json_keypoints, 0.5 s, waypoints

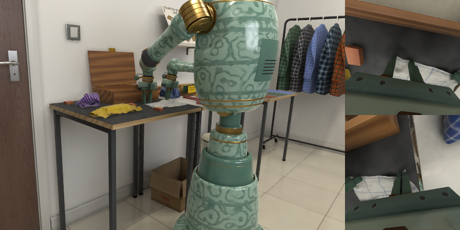R 525 -140 819, 8 14 -99, -3 -99 -14, 2. L 542 21 813, 3 0 -100, -6 -100 0, 33. Base. Camera -597 1109 1094, 64 -74 -22, -75 -66 4
{"right": {"points": [516.2, -157.1, 937.2, 525.7, -129.6, 820.2, 525.0, -151.3, 817.1]}, "left": {"points": [538.6, 20.9, 933.4, 540.7, -5.6, 813.4, 544.0, 47.2, 813.5]}, "base": [0.0, 0.0, 0.000]}

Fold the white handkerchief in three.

{"right": {"points": [516.2, -145.8, 937.1, 525.5, -117.8, 820.3, 524.9, -140.5, 817.0]}, "left": {"points": [537.8, 21.4, 930.9, 540.0, -4.8, 810.9, 543.2, 48.1, 811.1]}, "base": [0.0, -0.1, 0.000]}
